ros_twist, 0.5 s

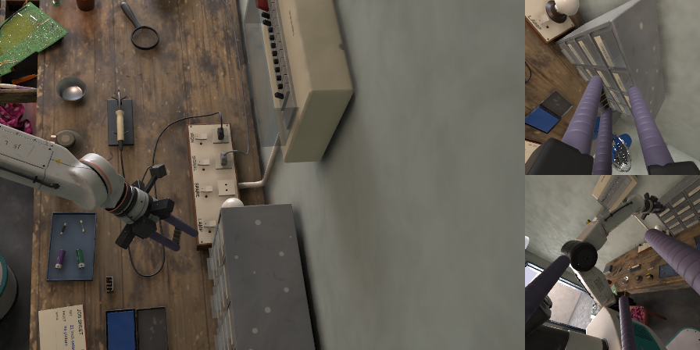R 321 -87 574, 29 95 -8, 96 -29 -5, 116. L 745 411 335, 63 35 -69, 61 34 72, 43. Camera 1026 17 1566, -17 44 -88, 78 60 15

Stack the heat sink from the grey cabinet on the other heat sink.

right_twist: {linear: {x: 0.000, y: 0.000, z: 0.000}, angular: {x: 0.00, y: 0.00, z: 0.00}}
right_gripper: {position: 0.116}
left_twist: {linear: {x: -0.153, y: -0.093, z: -0.167}, angular: {x: 0.01, y: -0.01, z: -0.43}}
left_gripper: {position: 0.035}
